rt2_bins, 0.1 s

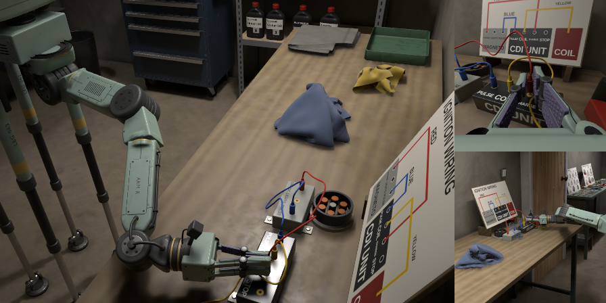R 975 -315 79, 95 31 -5, 31 -95 2, 11. Base. Camera 1152 -807 712, -35 73 -58, 92 40 -5

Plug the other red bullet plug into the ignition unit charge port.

0 128 128 125 128 128 128 254 128 128 128
